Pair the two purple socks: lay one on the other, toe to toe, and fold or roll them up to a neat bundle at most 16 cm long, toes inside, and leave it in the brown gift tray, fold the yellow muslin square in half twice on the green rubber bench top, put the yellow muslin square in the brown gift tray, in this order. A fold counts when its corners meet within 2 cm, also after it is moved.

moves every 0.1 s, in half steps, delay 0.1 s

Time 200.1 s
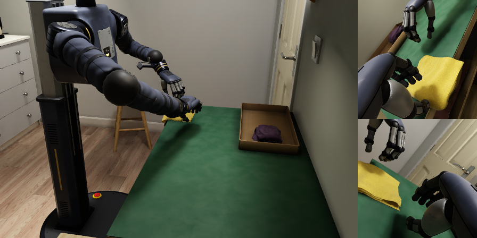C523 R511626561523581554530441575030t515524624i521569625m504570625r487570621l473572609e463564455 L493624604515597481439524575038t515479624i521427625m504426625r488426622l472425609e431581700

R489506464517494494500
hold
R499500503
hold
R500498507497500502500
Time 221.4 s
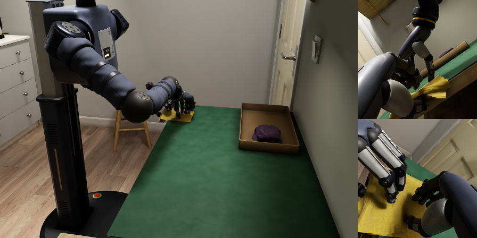C523 R504634584509598519541479589028t515526624i521569625m504569625r487570621l473572609e470585476 L487634588575558469447582523029t514475624i521431625m504431625r488430622l473429609e372601646

R503474498
R523478495t500499500
R540492491t498502499
R533502493
R517508496
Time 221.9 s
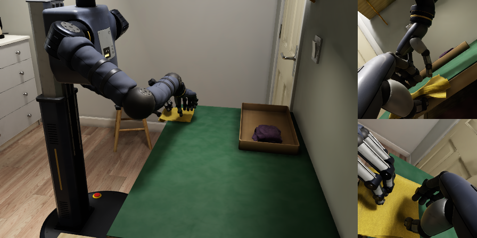C523 R508630583509598519541479589032t516523625i521569625m504569625r487570621l473572609e472582475 L487634588575558469447582523029t514475624i521431625m504431625r488430622l473429609e372601646

R504516500
R498522501
R498518501
hold
R493502500
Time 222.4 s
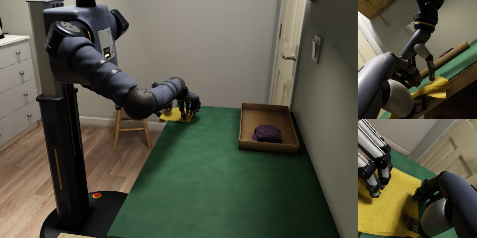C523 R510634583509598519541479588030t515524624i521569625m504569625r487570621l473572609e472583476 L487634588575558469447582523029t514475624i521431625m504431625r488430622l473429609e372601646

R483502504
R479502504t501500501
R476502503
R476502503
R479502504t502498501e497502499
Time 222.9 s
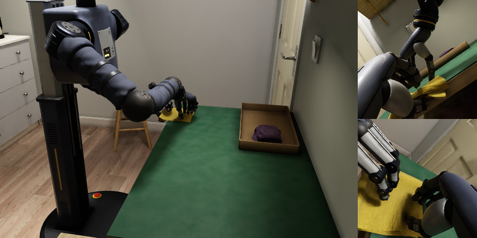C523 R506634583509598519541479589028t514526624i521569625m504569625r487570621l473572609e471585476 L487634588575558469447582523029t514475624i521431625m504431625r488430622l473429609e372601646

R488502503t502497501e500498500
R496500500
R497488499t502496500
R499474498t503496500
R506470487t501499500
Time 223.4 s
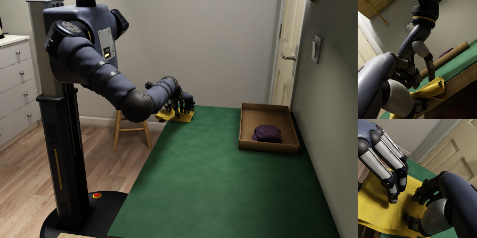C523 R503633584509598519541479589030t515524625i521569625m504569625r487570621l473572609e471584475 L487634588575558469447582523029t514475624i521431625m504431625r488430622l473429609e372601646

R513478473t499501500
R516484469
R516486469
R516486469
R514486470
